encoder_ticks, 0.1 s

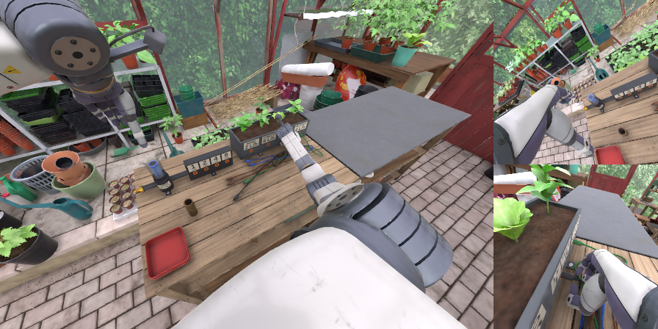R joints 20 38 10 65 -6 -69 98, 533 -698 833, 41 -12 -90, -29 -96 0, 10, tips 17 29 106, 17 65 108, 7 43 74, -10 40 66, -21 39 60. L joints 111 12 -83 97 -105 96 -97, 518 -52 1228, 0 0 -100, -100 0 0, 96, tips 15 12 123, 21 -106 124, 4 -106 125, -13 -107 122, -28 -104 102. Torso joints 741. Base. Camera 111 -50 1452, 52 -43 -74, -63 -77 0
2273,2476,2165,2783,1976,1260,3164,10,17,29,106,17,65,108,7,43,74,-10,40,66,-21,39,60,3316,2187,1108,3148,857,3135,942,96,15,12,123,21,-106,124,4,-106,125,-13,-107,122,-28,-104,102,741,0,0,2048

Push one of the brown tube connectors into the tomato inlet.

2218,2496,2192,2862,2026,1252,3115,6,17,31,106,17,63,107,7,43,74,-10,40,66,-21,39,60,3317,2187,1108,3150,857,3136,943,96,15,12,123,21,-106,124,4,-106,125,-13,-107,122,-28,-104,102,741,0,0,2048
